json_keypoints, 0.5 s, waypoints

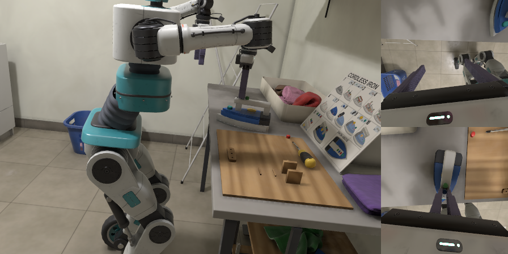R 440 55 131, 0 0 -100, -37 -93 0, 14. L 299 356 212, 0 0 -100, 0 -100 0, 128. Base. Camera 30 -1151 451, 16 92 -36, 99 -13 10
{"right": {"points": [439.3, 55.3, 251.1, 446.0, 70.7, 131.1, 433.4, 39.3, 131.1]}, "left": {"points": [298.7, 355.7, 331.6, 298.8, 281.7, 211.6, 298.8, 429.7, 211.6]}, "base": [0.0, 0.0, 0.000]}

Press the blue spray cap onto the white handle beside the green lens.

{"right": {"points": [440.2, 55.6, 237.1, 443.9, 64.4, 117.1, 436.4, 45.9, 117.2]}, "left": {"points": [299.2, 355.8, 331.5, 299.2, 281.8, 211.5, 299.2, 429.8, 211.5]}, "base": [0.0, -0.1, 0.000]}
